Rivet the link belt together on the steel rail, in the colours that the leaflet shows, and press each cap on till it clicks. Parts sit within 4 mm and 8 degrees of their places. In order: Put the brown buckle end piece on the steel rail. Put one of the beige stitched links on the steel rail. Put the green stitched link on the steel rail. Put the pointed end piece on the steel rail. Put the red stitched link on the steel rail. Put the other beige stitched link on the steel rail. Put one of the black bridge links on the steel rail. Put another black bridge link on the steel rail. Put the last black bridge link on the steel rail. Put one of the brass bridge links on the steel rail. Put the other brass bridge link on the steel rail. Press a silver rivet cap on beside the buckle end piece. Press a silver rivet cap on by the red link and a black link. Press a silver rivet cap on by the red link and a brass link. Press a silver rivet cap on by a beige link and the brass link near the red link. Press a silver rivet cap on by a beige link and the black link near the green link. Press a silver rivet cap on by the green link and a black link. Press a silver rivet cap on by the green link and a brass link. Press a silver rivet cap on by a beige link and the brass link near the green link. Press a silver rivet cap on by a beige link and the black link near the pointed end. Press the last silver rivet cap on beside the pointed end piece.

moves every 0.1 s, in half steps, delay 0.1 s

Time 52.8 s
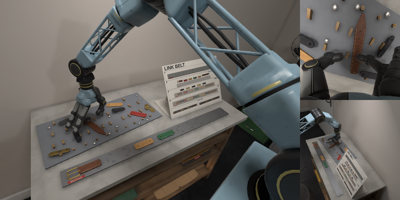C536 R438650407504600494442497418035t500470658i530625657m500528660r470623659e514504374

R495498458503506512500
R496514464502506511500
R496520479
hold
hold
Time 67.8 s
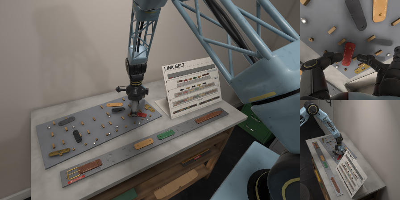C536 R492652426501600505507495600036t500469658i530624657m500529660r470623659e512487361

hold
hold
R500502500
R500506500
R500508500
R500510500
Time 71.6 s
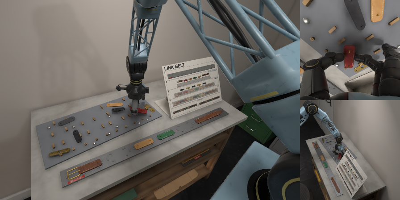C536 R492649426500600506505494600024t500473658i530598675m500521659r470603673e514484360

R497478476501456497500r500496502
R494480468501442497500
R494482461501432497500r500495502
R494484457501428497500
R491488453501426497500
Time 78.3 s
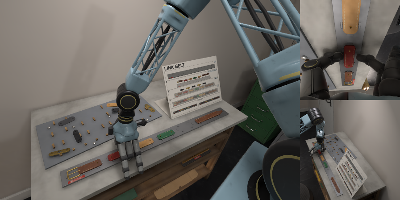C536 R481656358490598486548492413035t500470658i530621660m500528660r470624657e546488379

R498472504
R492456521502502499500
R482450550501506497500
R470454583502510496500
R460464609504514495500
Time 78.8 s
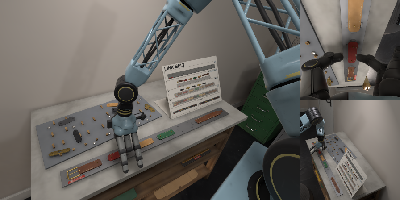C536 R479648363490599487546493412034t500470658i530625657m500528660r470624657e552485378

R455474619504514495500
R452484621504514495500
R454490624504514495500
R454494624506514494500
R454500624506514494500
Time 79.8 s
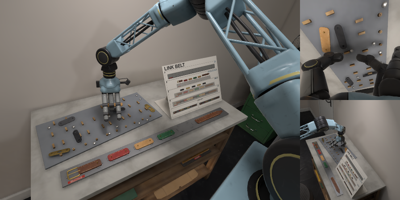C536 R456644427499600493522493403034t500470658i530625657m500528660r470624657e542513391

R473536572505508497500
R482534547506506498500
R489526524
hold
R499504503
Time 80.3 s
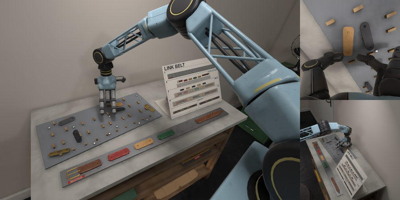C536 R451651441501600494516494401034t500470658i530625657m500528660r470624657e535523393

hold
R500500500
R499502498
R499504498
R500508500
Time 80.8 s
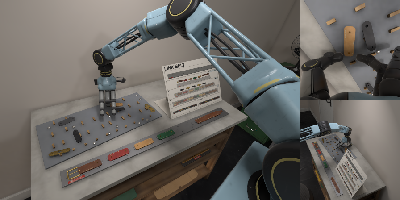C536 R451652441501600495516495401034t500470658i530625657m500528660r470624657e535523393

R500510500
R500510500
R500510500498500501500
R500510500
R503510501
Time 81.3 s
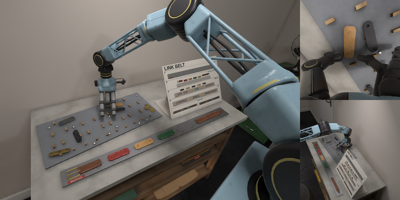C536 R451655442500600495516495401034t500470658i530625657m500528660r470624657e535526393

R500508500
R500508500
R500510500
R500510500
R500508500
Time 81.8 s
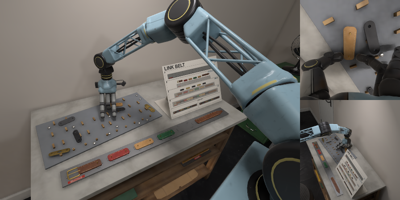C536 R451657441500600495516495401034t500470658i530625657m500528660r470624657e535527393

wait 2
Rt500501500m500499500
Rt500505500m500495500
hold
Rm500495500
Rt500503500m500495500
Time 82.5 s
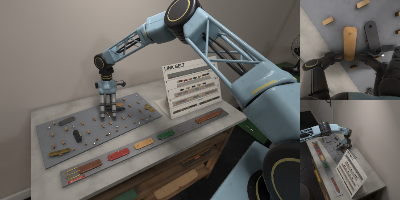C536 R451658442500600495516495401027t500473657i530625657m500524660r470624657e534527393

Rm500495500
Rt500499500i500499501m500498499r500500501
Rt500501499i500496503m500496498r500496503
R500500500i500494505r500494505
R500488500t500503499i500493506m500495498r500493506
R500474500i500492506r500494505
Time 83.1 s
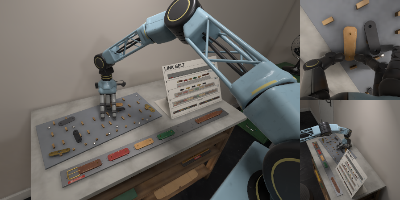C536 R451657441500600495516495401024t500474658i530619661m500521660r470620661e534527393

R500462500t500504499i500492506m500494498r500492506
R500462500t500505498i500492506m500493497r500492506
R500474500i500492505m500492497r500492505e509488499
Rt500506498i500492505r500492505
Ri500493504r500492505
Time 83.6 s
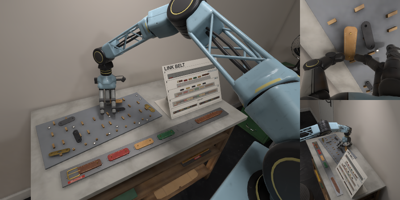C536 R451650442500600495516495401024t500474658i530609669m500521660r470609668e536522393

Ri500492504r500492505
R503498498i500493504r500492505
R516488492i500493503r500493503
R532476484500498500500i500494503
R559470470500494500500
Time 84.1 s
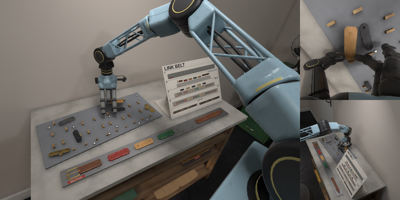C536 R454648440500600495516495401024t500474658i530597675m500521660r470597675e539519392

R582472454500492500500r500498501
R603478442499490498500
R616480436499488498500e585424484
R621486432499486498500e587430480
R622490434499488498500e582434476
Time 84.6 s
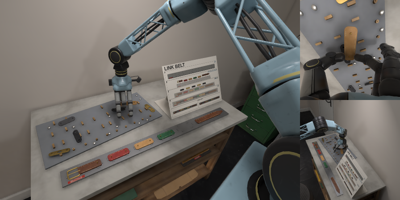C536 R476643427501600496524496403024t500474658i530595676m500521660r470595676e554503390

R623496436498488497500e577442475
R624498438498486497500e573446473
R626502441498486497500e570452472
R625504444498486497500e570458472
R627510450498488497500e568464473
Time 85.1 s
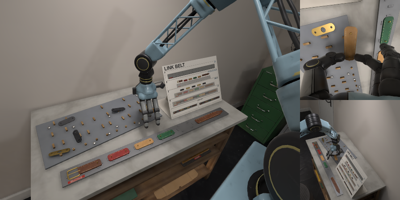C536 R511642410503600497537496407024t500474658i530595676m500521660r470595676e577485381

R628514456499486498500e567470474
R630520462501486497500e564478478
R627526469501488497500e562486482
R614534477499490498500e551500491
R596538486499490498500e539508499
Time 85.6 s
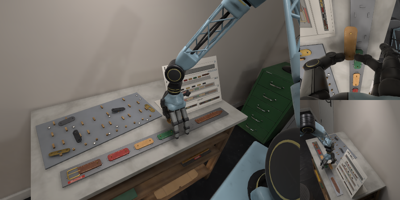C536 R543648400505600498547496412024t500474658i530595676m500521660r470595676e593479375

R565538494e523516507
R538532497
R516520499
hold
hold
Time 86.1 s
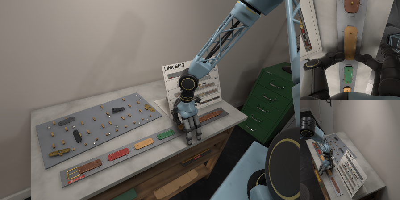C536 R553655400505600498549495413024t500474658i530595676m500521660r470595676e596482377

hold
R499500498
R497504499
R494506499
R496508500
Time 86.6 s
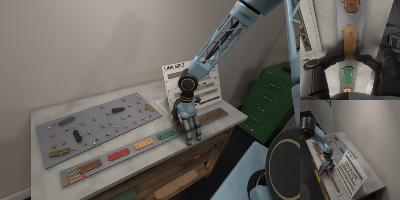C536 R552655399505600498549495413024t500474658i530595676m500521660r470595676e595483377

R500508500
R502508499
R500500500
hold
hold
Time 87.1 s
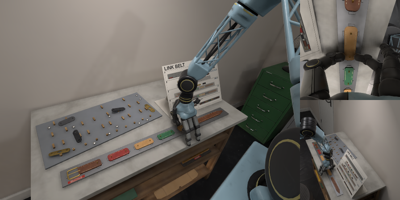C536 R552656400505600498549495413024t500474658i530595676m500522661r470595676e595483378

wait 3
Rr500499500
Rt500502499m500496499
Rt500499500m500500501r500501500
Rm500501500r500501500
hold
Rt500498500m500502499
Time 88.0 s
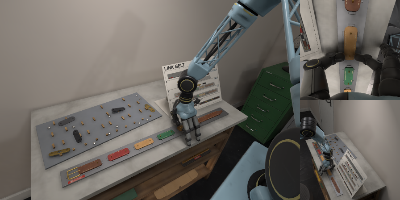C536 R552656400505600498549495413025t500474658i530595676m500522661r470596676e595483378

Rt500497500m500503500
Rt500497500m500503500
hold
Rt500498500
hold
Ri500502499r500502499
Rt500501500i500515492r500515492
Ri500517491r500517491
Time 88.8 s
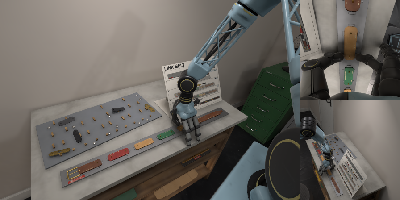C536 R552656400505600498549495413031t500471658i530596676m500525661r470596676e595483378

Ri500516490r500516490
Ri500515489r500514490
R497486499i500513490m500500499r500511492
R496468500i500511492r500510492
R473452506499500503500
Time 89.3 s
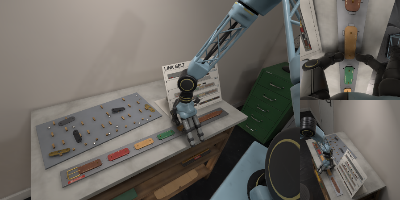C536 R552653400505600498549495413030t500472658i530623659m500525660r470621660e596481376

R440446514498500504500i500502498r500503497
R405454523496498505500r500503497
R381464526495498508500i500503497r500504497
R371474528496498509500r500504496
R367482530496498509500r500503497
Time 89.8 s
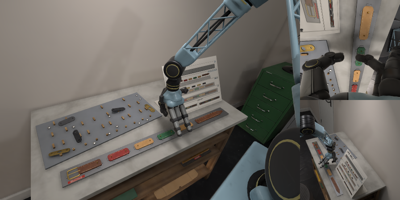C536 R528642405500600495550496414030t500472658i530622659m500525660r470624658e591481377

R366490531495498510500e461548539
R367496533495498510500e460556542
R371500540495500510500e453558542
R370502542496500509500e446560542
R370508545498498511500
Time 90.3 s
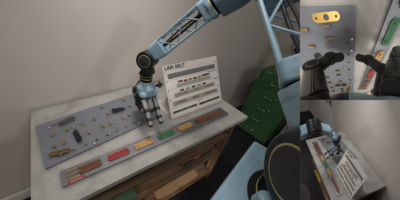C536 R497641413494599490551495414030t500472658i530622659m500525660r470625657e582492385

R373516550498498511500
R386522552498498511500
R402526551498500508500
R430528542500500507500
R454528529500500504500
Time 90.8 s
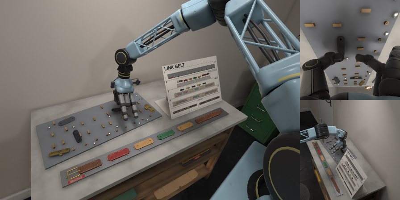C536 R467646427486598486553496415030t500472658i530622659m500525660r470625657e564514396

R476522515
hold
R500502500
R503500501
hold
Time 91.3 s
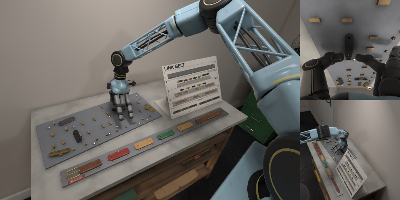C536 R464649429485598487553497415030t500472658i530622659m500525660r470625657e561517397

hold
hold
R500504500498500501500
R500506500496500500500
R500508500
R498508501496500500500
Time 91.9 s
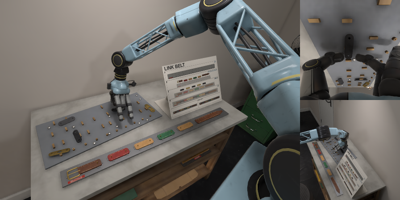C536 R464650429485598485553495415030t500472658i530622659m500525660r470625657e562519397

R498510501496500500500
R499510503494502499500
R500508500
R500508500500500500500
R500508500
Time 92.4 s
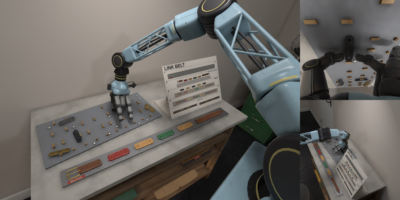C536 R464652429485597482552492415030t500472658i530622659m500525660r470625657e561522398

R500508500
R500508500
R500508500
hold
R500502500
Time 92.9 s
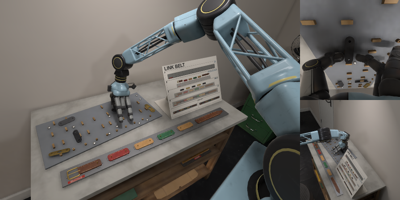C536 R464655429485597482552493415030t500472658i530622659m500525660r470625657e561524399

hold
hold
Rt500502500i500503498m500498500
Rt500505500m500495500
hold
Rt500504500m500495500
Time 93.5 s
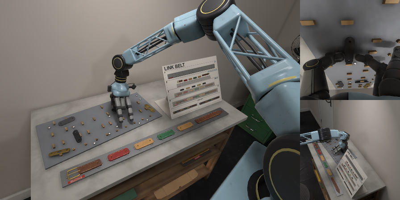C536 R464655429485597483552493415025t500474658i530624658m500523660r470625657e561524399

Rt500503500m500495500
Rt500503500m500495500
Rt500503500m500495500
Rt500500499m500498499r500499501
Rt500501498i500496504m500495497r500496504
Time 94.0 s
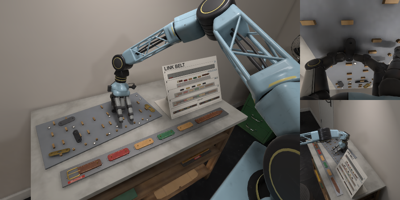C536 R464655429485597483552493415018t500477658i530625657m500519661r470625657e561524399

Rt500503497i500493506m500492495r500493506
R500498500i500493506m500493496r500493506
R500486500t500506498i500492506m500492496r500492506
R500472500i500492506r500492506
R500462500i500492506r500492506
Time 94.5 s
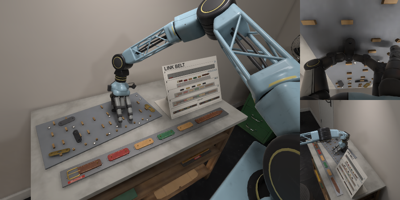C536 R464652429485597483552493415018t500476658i530615665m500518660r470615665e562522398

R500462500i500492505r500492505
R500476500i500492505r500492505
Ri500492505r500492505
Ri500492505r500492505
hold
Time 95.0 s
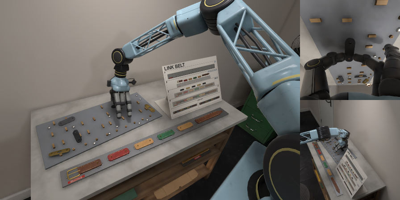C536 R464647429485597483552493415018t500476658i530603673m500518660r470603673e562519397

R500496496
R500486481
R499476461
R499472432502500499500
R499478406e502444477
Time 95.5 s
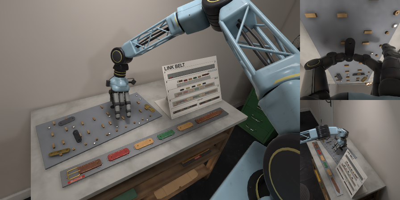C536 R463644421485597483552493415018t500476658i530600675m500518660r470600675e563513395

R498482382502502499500e497438473
R498488371
R498492363502500499500
R497500365
R497504365502500499500
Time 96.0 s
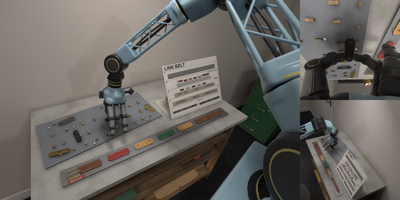C536 R462641389486598486551495414018t500476658i530600675m500518660r470600675e558496387

R498508366
R497514365
R498522371500502500500
R499530387502502499500
R497532407
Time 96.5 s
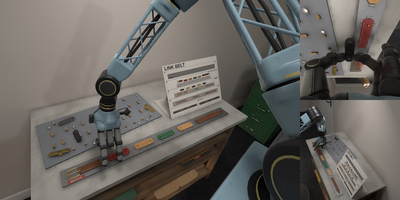C536 R462645358485598487550496414018t500476658i530600675m500518660r470600675e544486377

R499534439
R502530466
R500518486
hold
R500500500
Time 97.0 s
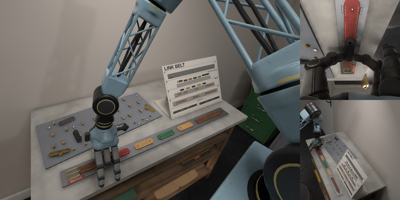C536 R461652347486598487550496414018t500476658i530600675m500518660r470600675e529484369

hold
hold
R501504502498502501500
R501508502
R501510502
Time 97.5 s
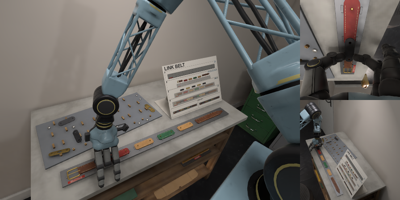C536 R462652347486598487550496413018t500476658i530600675m500518660r470600675e529485370

R498508501
R500508500
R500508500
R499508498
R500508500
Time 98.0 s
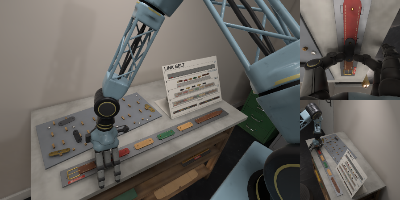C536 R461655347486598487550495413018t500476658i530600675m500518660r470600675e527486370

hold
hold
R500500500i500499500m500493497
Rt500503499m500496499
Rt500499500i500501500m500499500
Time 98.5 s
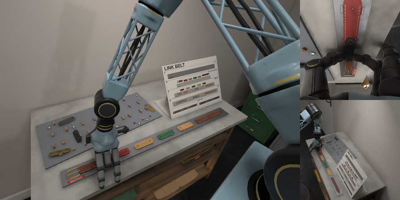C536 R461655347486598487550496413018t500477658i530599675m500518660r470600675e527487370

Ri500501500m500501500
hold
Rt500498500m500502500
Rt500496500i500512493m500506500r500512492
Ri500518488m500506500r500518488
Rt500498500r500519487
Ri500508494r500515489
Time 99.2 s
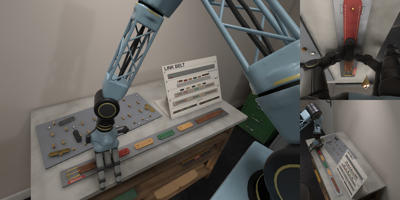C536 R461655347486598487550496413028t500473658i530613667m500524660r470615665e527487370

Ri500506495r500509493
Rr500505495
Ri500505496
Ri500506495r500501499
Ri500505496r500505496
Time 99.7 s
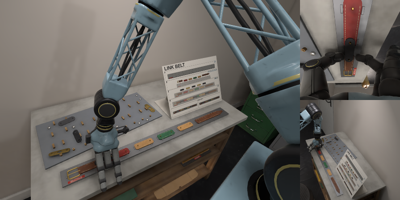C536 R461655347486598487550496413029t500473658i530618663m500525660r470620661e527487370

Ri500505496r500505496
R500488500t500499500i500505496m500502500
R498470501i500504496
R489456509499512498500i500503497
R477452520501528497500
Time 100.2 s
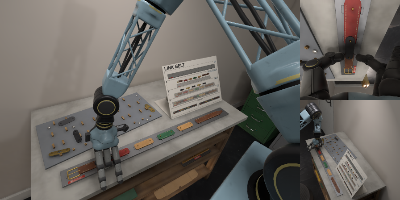C536 R461650348485598487547495412031t500472658i530623658m500526660r470623658e530484370

R460458535502544496500
R446466546503556493500
R439474553502562492500
R437482557502564492500
R435488558502562492500
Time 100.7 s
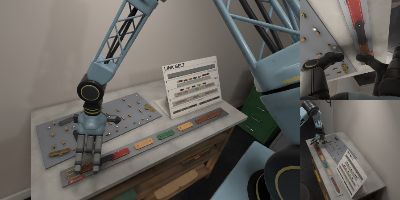C536 R449643358487599494506495400031t500472658i530624657m500527660r470623658e526479364

R433494559502562492500
R434502561502562492500
R433506559502564492500
R435512558500562493500
R437520557498562494500
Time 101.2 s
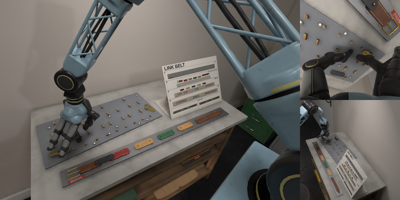C536 R433642373493600500451496413031t500472658i530624657m500527660r470623658e513484359

R445528552497556495500
R454532543498548497500
R468534532501534497500
R481532519501520497500
R491522508500508500500
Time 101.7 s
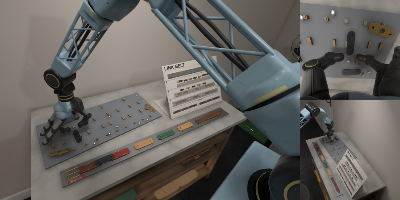C536 R421650385498600499419498441031t500472658i530624657m500527660r470623658e500497359

R498510504
hold
hold
hold
R500502500
R499506498
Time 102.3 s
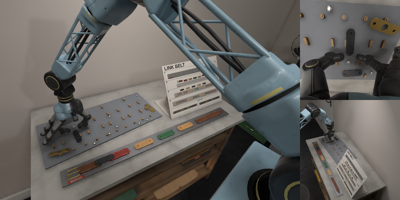C536 R420652385498600499418497443031t500472658i530624657m500527660r470623658e499500360

R499510498
R499510498
R500510500500498500500
R500510500
R500510500
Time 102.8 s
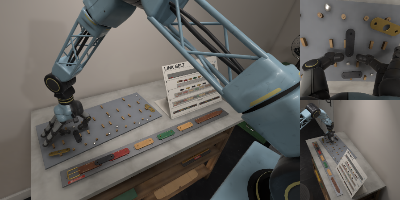C536 R420654385498600499419497442031t500472658i530624657m500527660r470623658e498501360

R501508497
R502508499
R500508500
R500510500
R500510500
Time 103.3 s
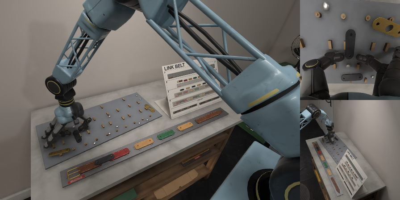C536 R420657385498600499419497442031t500472658i530624657m500527660r470623658e497503360

hold
R500500500
Rt500499500
hold
Rt500499500
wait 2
Rm500499500
Rt500504501m500496500
Rt500505501m500495500
Rt500505500m500495500
